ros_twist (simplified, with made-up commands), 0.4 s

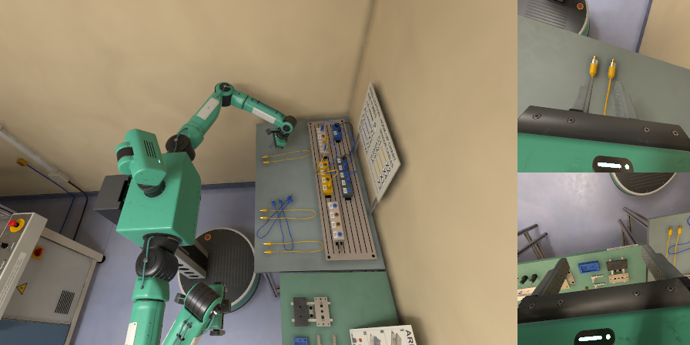R 299 -385 373, 0 0 -100, 0 100 0, 110. L 459 467 102, -50 -5 -86, -11 99 1, 32. Base. Camera 527 -484 1298, -10 55 -83, 99 0 -12

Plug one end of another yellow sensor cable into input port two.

right_twist: {linear: {x: 0.000, y: -0.001, z: 0.000}, angular: {x: 0.00, y: 0.00, z: 0.00}}
right_gripper: {position: 0.110}
left_twist: {linear: {x: -0.060, y: -0.040, z: -0.117}, angular: {x: -0.04, y: 0.34, z: 0.01}}
left_gripper: {position: 0.032}
cmd_vel: {linear: {x: 0.000, y: 0.000}, angular: {z: 0.000}}
